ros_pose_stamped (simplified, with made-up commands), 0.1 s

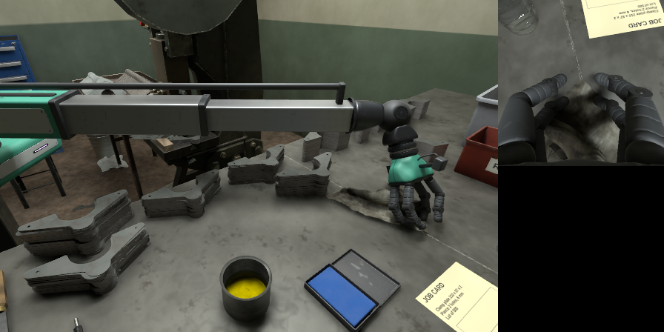R 1220 -9 785, 31 -49 -81, -85 -53 0, 36, tips 18 -26 146, 18 26 147, -18 26 146, -18 -26 146. Camera 899 -538 1220, -12 85 -52, 99 14 -1
pose: {position: {x: 1.2204, y: -0.0094, z: 0.7852}, orientation: {x: 0.833, y: -0.461, z: 0.268, w: 0.147}}
gripper: {position: 0.0363}
thumb: {thumb_x: 0.0184, thumb_y: -0.0262, thumb_z: 0.1464}
index: {index_x: 0.0184, index_y: 0.0261, index_z: 0.1469}
middle: {middle_x: -0.0184, middle_y: 0.0261, middle_z: 0.1462}
ring: {ring_x: -0.0184, ring_y: -0.0259, ring_z: 0.1463}

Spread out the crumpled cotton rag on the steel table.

pose: {position: {x: 1.2205, y: -0.0095, z: 0.7849}, orientation: {x: 0.833, y: -0.461, z: 0.267, w: 0.147}}
gripper: {position: 0.0281}
thumb: {thumb_x: 0.0184, thumb_y: -0.0222, thumb_z: 0.1463}
index: {index_x: 0.0184, index_y: 0.0211, index_z: 0.1459}
middle: {middle_x: -0.0184, middle_y: 0.0226, middle_z: 0.1461}
ring: {ring_x: -0.0184, ring_y: -0.0220, ring_z: 0.1463}
